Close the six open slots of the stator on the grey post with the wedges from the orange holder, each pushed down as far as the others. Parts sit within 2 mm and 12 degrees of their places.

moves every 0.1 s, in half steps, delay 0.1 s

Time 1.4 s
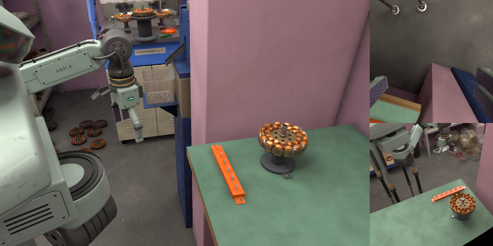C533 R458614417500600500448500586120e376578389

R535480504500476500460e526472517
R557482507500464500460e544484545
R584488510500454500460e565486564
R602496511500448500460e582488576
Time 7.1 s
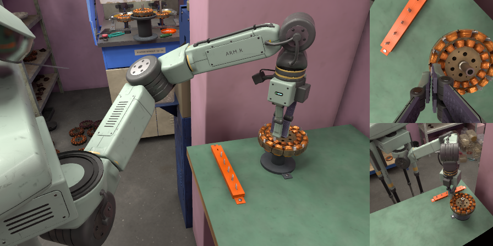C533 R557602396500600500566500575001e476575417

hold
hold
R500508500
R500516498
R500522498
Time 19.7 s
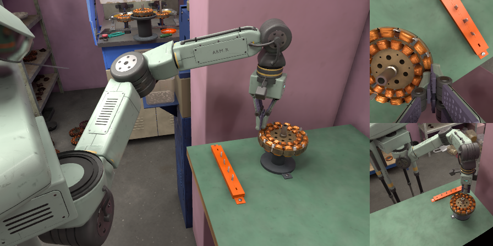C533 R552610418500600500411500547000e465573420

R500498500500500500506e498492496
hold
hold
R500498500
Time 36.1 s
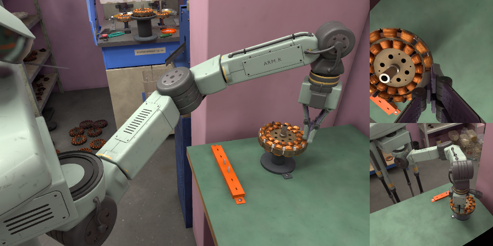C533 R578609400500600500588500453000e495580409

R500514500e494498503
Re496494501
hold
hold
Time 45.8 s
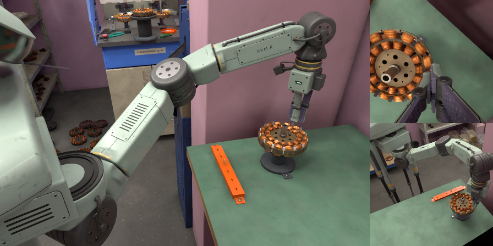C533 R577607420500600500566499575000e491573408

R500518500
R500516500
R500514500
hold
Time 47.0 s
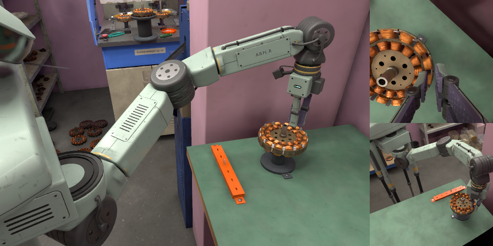C533 R577610420500600500566500575012e491575409

R500480500
R494464499500504500500
R483450494500508500500e493472491
R456444485500514500500e462464505
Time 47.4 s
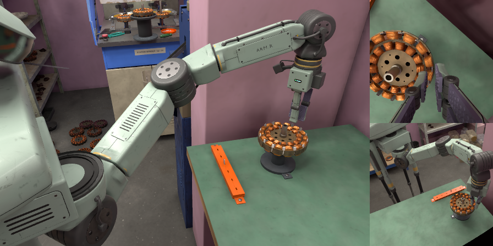C533 R575603419500600500568500574012e491572408

R429450479502520500500e432468523
R404474474500526500500e402480539
R387498466498530500500e387492545
R383522464498530502500e383510545
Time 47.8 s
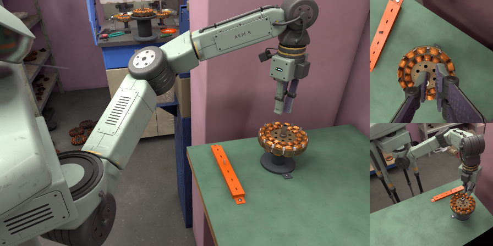C533 R557597414501600501579499561012e472567415

R387538466498530502500e390522540
R393558469498532502500e396532535
R404574472498532502500
R418584476498532502500
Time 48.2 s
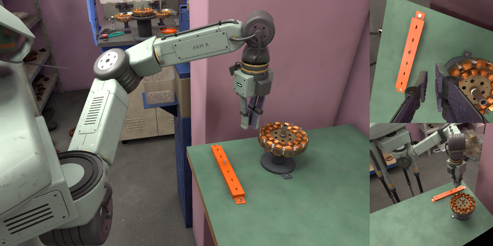C533 R533610407501600501592499539012e450573422

R439586481498530502500e442558523
R460580487498528502500e460550517
R479564493498524500500e479542513
R492546497498518500500e491532509
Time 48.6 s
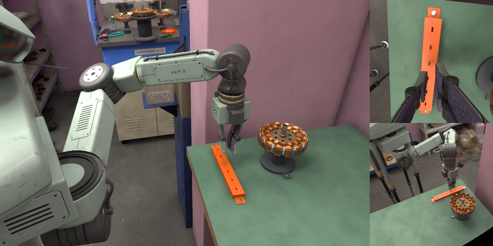C533 R526623404500600501597500523012e441584426

R498530498498512500500e497518504
Re500508502
R500504500
hold
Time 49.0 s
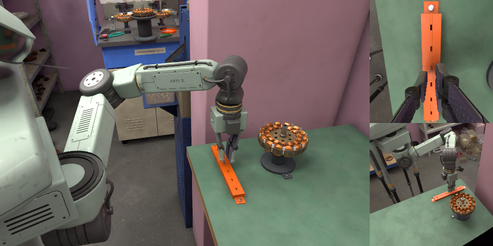C533 R526627404500600500598500518012e440586427

hold
R500508500
R500516500
R500516500
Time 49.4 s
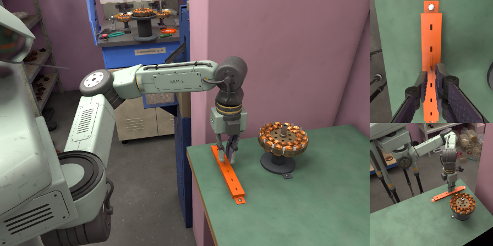C533 R526630404500600500598500518012e440587427

R500510500502500500488
hold
hold
hold
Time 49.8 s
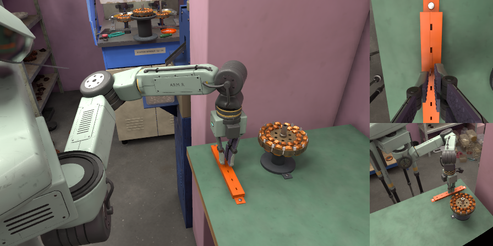C533 R526630404500600501598500518002e440588427

hold
hold
hold
hold
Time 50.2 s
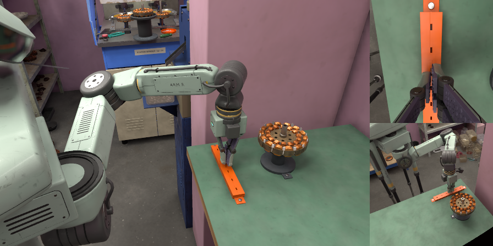C533 R526630404500600501598500518001e440588427

hold
R500490500
R500478500500498500500
R502458502500492500500e505474493
R509438505500484500500e511460489
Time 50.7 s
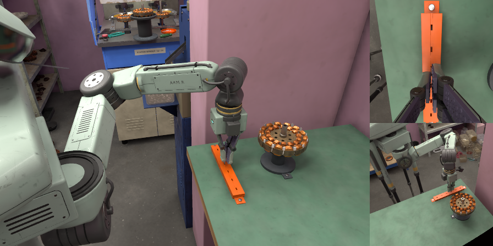C533 R526624404500600500598500522001e440586426

R528418511500470500500e528444482
R547410518500458500500e546438478
R568416528500448500500e565438474
R585426536500444500500e583446471
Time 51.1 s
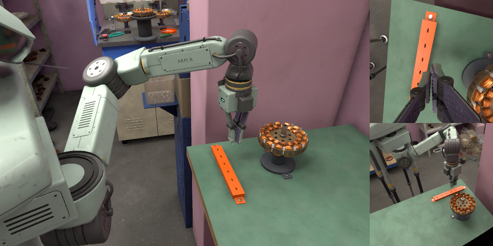C533 R534609408500600500589500546001e449573422

R600442542500440500500e597456468
R606458545502440500500e602468465
R607478547504442499500e604484463
R606492545504442498500e606496460
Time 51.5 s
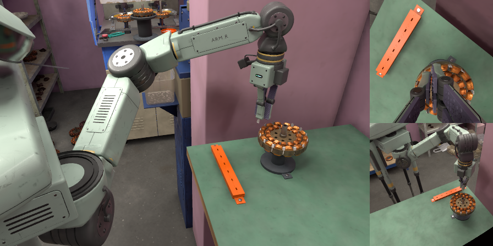C533 R558598418499600499558501582001e471567415

R589510537504444498500e587506467
R566520530502450498500e565510474
R539524519502464498500e537512489
R520524512502476500500e516512498
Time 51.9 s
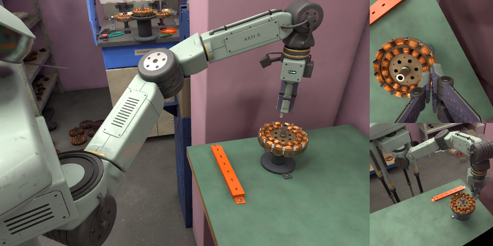C533 R570601423500600499532501595001e486568409

R507516505502488500500
R502508502
hold
hold
R500504500
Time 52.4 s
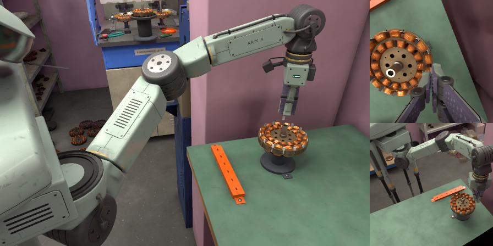C533 R571603423500600500526500596001e486569409

R500510500
R500516502
R500518502
R500520500
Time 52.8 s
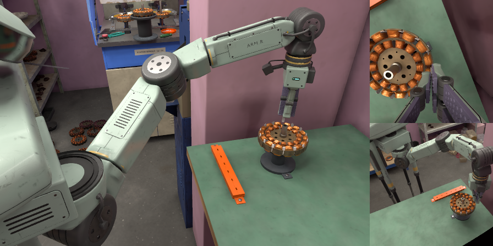C533 R571606423500600500527500596001e486571410

R500518500
R500516500
R500512500
hold
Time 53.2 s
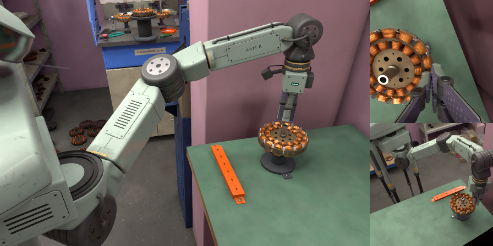C533 R571609423500600500527500596001e485572412

R500504500
hold
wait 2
R500500500500500500510
R500500500500500500506
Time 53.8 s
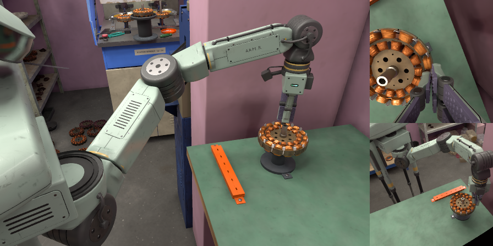C533 R571609423500600500527500596003e485572412

R500494500
R500488500
R500486500
R500490500
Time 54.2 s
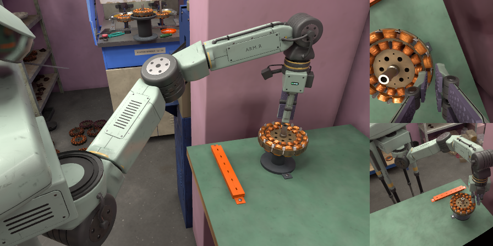C533 R571607423500600500527500596012e485572411

hold
hold
R500500500500500500488
hold
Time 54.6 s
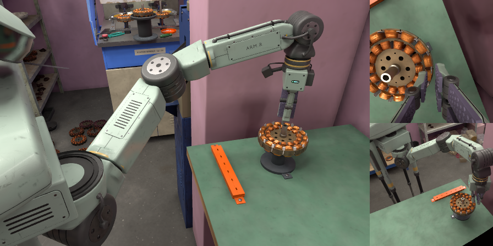C533 R571607423500600500527500596012e485571411

hold
hold
R500502500
R500510500
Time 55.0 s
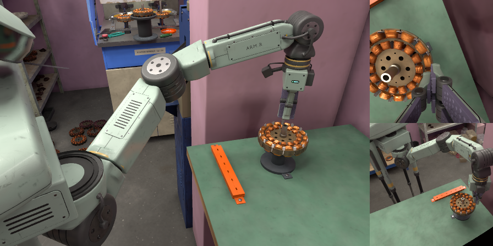C533 R571607423500600500527500596000e485571411

R500516500
R500518500e494502503
R500516500
hold
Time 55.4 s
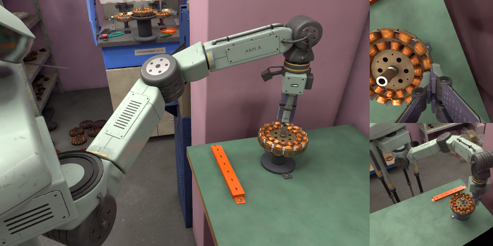C533 R571610423500600500527500596000e484572412

hold
R500502500
R500498500500500500510
R500498500500500500506
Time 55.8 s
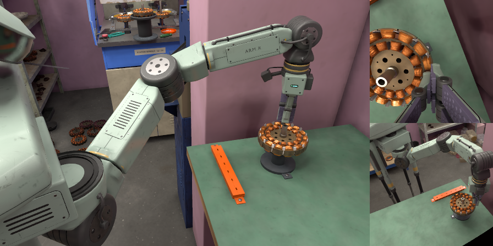C533 R571610423500600500527500596003e484572412

hold
hold
R502498500
R502488500
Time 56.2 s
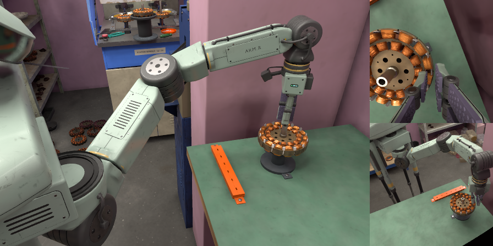C533 R571610423500600500527500596012e485572412

R498474500500500500540
R479454497500500500540
R459442493500500500540e466466500
R428442491500500500540e433462511
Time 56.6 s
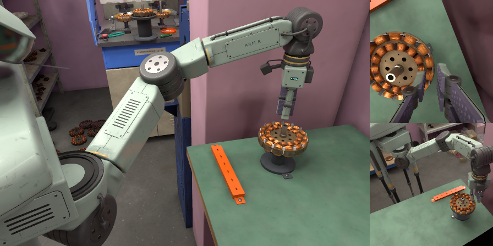C533 R566600422500600501527499596029e482568411

R405454486500500500535e407466518
R391472486e395488529
R391482484e399506531
R399490485e408508524
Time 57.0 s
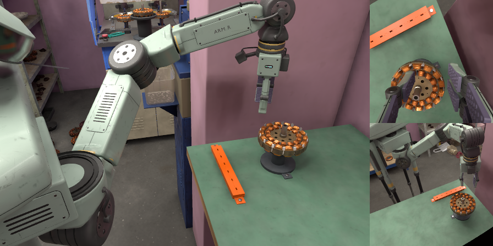C533 R544594419501600501527498596060e461564416

R410494487e417504515
R434498490e438500508
R459500493
R481502496
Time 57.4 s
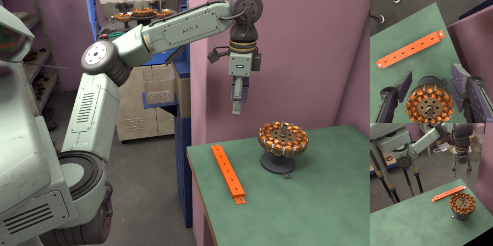C533 R532593417501600501527499596060e448565418

hold
hold
hold
hold
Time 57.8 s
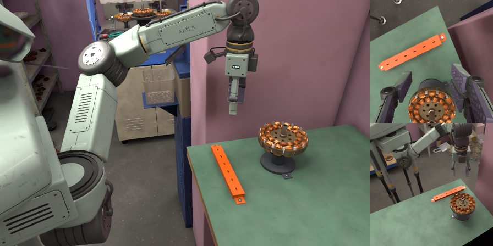C533 R532594417500600501527499596060e447565418

hold
hold
hold
hold
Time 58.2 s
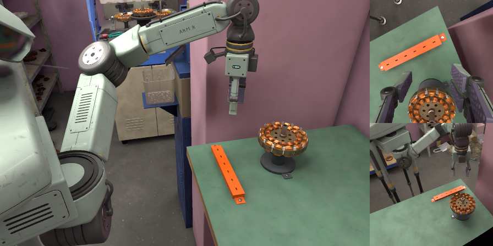C533 R532594417500600501527499596060e447565418

hold
hold
hold
hold
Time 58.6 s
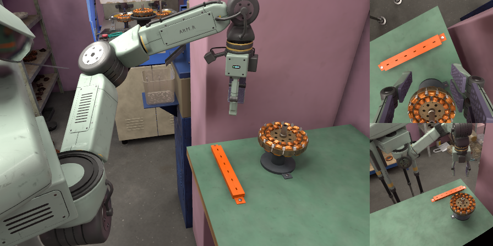C533 R532594417500600501527499596060e447565418

done
